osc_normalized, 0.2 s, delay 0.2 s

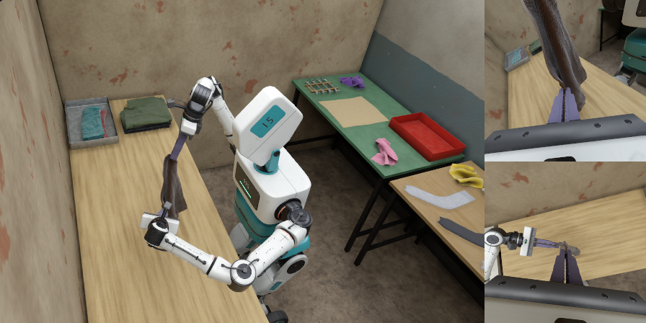R 411 -102 1255, 36 -2 -93, -39 -91 -13, 5. L 474 -48 1019, -31 -77 -56, -87 47 -17, 4. Base. Camera 717 876 2134, -39 -64 -66, -89 43 11

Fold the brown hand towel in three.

[0.027, -0.011, 0.016, -0.073, -0.004, 0.199, 0.91, 0.010, 0.097, 0.069, 0.108, -0.047, 0.057, 0.90, 0.000, 0.000, 0.000]
